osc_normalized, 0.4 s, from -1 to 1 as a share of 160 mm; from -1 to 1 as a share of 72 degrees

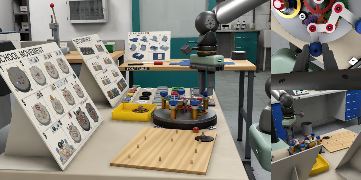R 322 149 91, 0 0 -100, 68 -73 0, 22. Base. Camera 411 1383 337, 12 -97 -19, -99 -12 -2

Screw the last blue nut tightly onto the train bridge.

[-0.002, 0.001, 0.006, 0.000, 0.001, -0.712, 0.99, 0.000, 0.000, 0.000]
